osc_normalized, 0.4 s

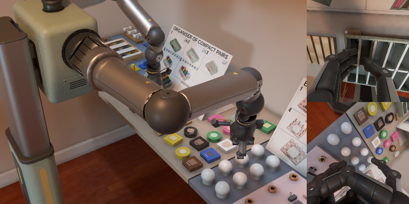R 432 -473 181, 19 32 -93, 50 78 37, 60, tips 0 -37 140, 23 -39 43, 0 41 147, -23 -40 40. L 458 96 42, 1 12 -99, 0 -99 -12, 6, tips 0 14 144, 23 -9 146, 0 -9 146, -23 -9 146. Base. Camera -323 -1212 1020, 43 72 -55, 85 -53 -3

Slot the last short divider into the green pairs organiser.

[0.259, 0.622, -0.293, 0.057, 0.100, 0.034, 0.05, 0.000, 0.000, 0.000, 0.000, 0.000, 0.000, 0.000, 0.000, 0.000, 0.000, 0.000, 0.000, 0.000, 0.000, 0.000, 0.000, 0.000, 0.000, 0.92, 0.000, -0.007, -0.001, 0.000, 0.000, 0.000, 0.000, 0.000, 0.000, 0.000, 0.006, -0.002, 0.000, 0.000, 0.000]
